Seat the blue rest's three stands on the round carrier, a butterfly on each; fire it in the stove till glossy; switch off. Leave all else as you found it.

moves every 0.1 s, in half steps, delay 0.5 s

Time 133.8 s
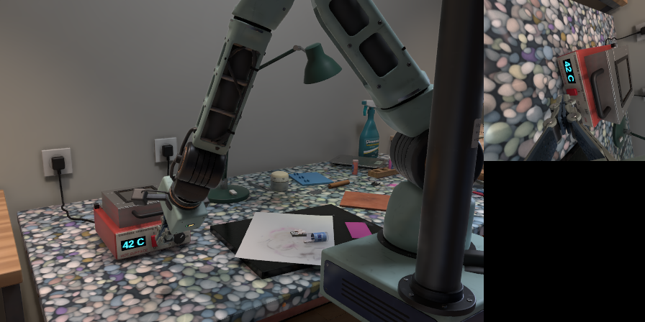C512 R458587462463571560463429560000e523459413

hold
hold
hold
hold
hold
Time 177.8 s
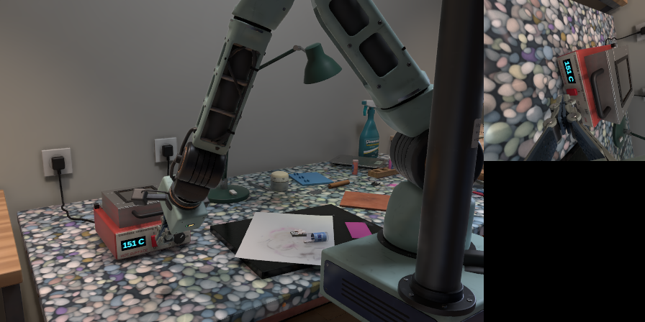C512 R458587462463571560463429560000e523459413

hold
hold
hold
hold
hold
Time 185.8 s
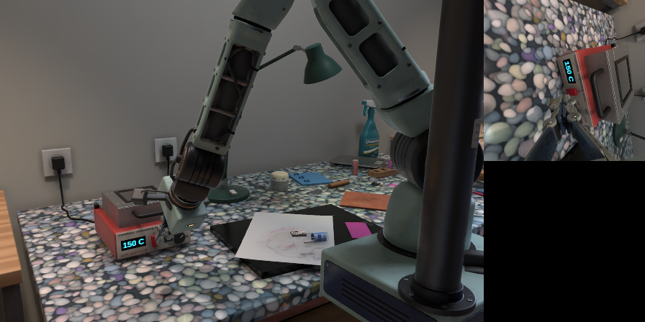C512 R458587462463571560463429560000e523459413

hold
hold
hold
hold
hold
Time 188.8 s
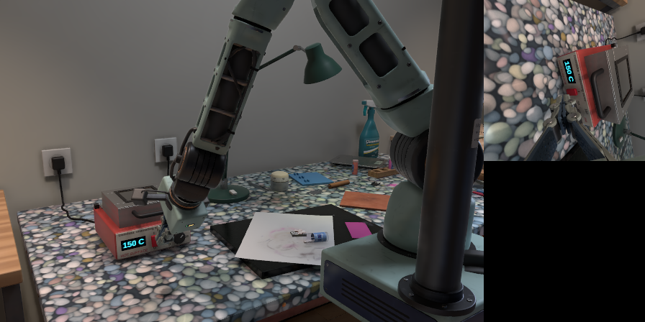C512 R458587462462570560463429560000e522460413

R492514514
R494512511
R495508509
R495504509
hold
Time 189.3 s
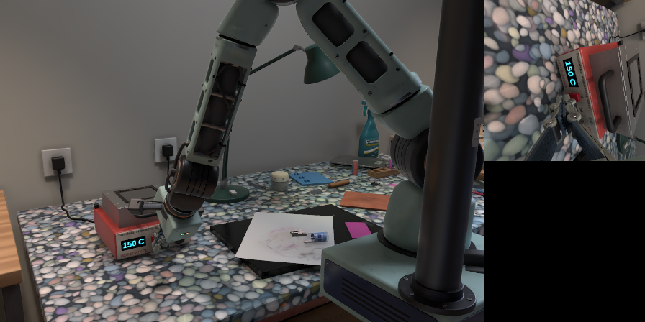C512 R454594469463570560463429560000e515466415

hold
R505490491
R516478476
R522460463
R520450464
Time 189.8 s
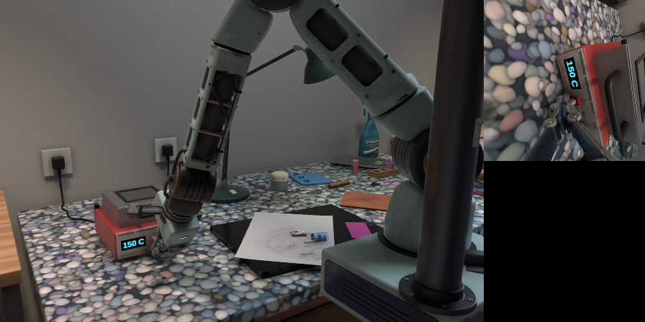C512 R453596469463571560463429560000e514467416

R513466478
R504488494
hold
hold
hold
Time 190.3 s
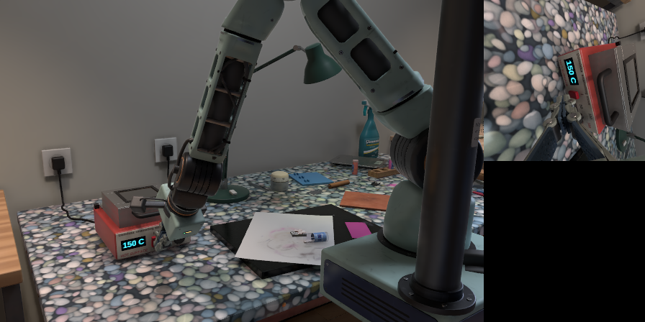C512 R457588463462570560463429560000e521461413

Re503500512
Re504500531
Re505500539
Re503500542
R499500498e503500542
Re503502542
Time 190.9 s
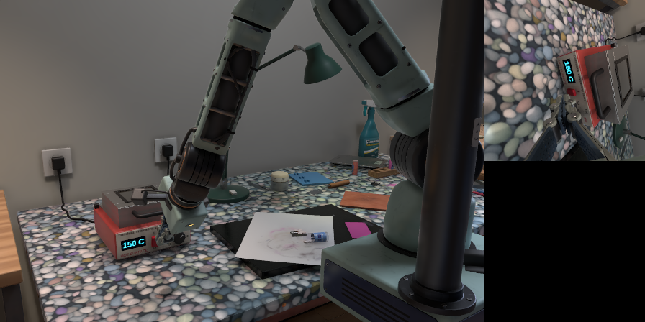C512 R458587462463571560463429560000e523459413

R502490495497500499540e514496531
R509468484492500497540e540476508
R517446472489500494540
R521432466486500491540
R522426463485500489540
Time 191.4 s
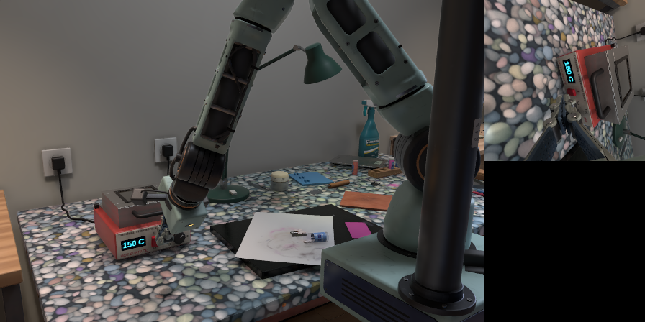C512 R458587462463570560463429560000e524460424

R523422461483500490540
R523424461483500490534
R524426463483500490500
R520430464485500489500
R518442469488500492500
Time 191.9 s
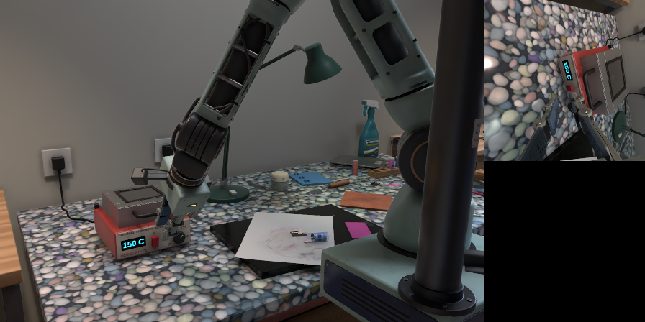C512 R462574456467578554459437566039e541450422

R513460478491500493500
R507482491
hold
R498500501
hold
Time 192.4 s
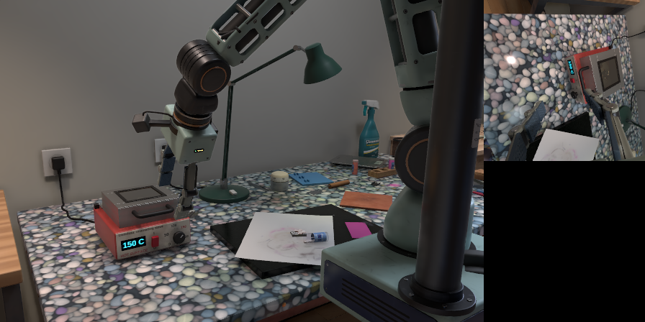C512 R468555446474587542454451574080e560444417

R500500500
hold
hold
hold
hold
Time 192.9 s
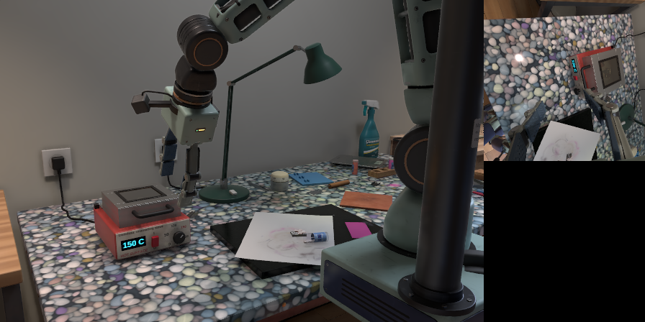C512 R469551444476589539453454575080e561443416

hold
hold
hold
hold
hold
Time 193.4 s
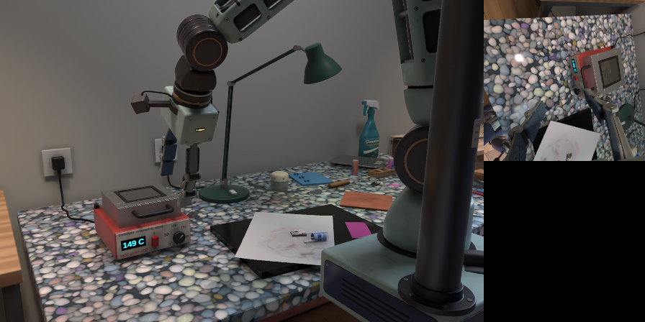C512 R469551444476589539453454575080e561443416

hold
hold
hold
hold
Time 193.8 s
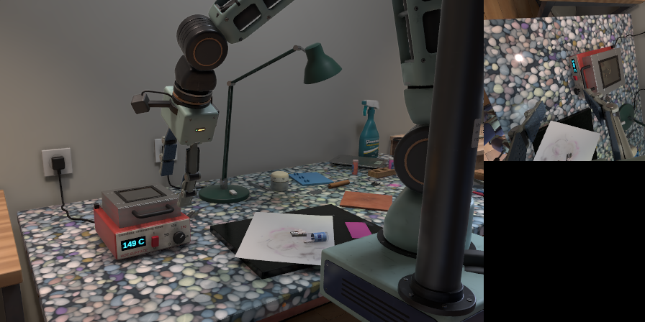C512 R469551444476589539453454575080e561443416

hold
hold
hold
hold
hold
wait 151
done
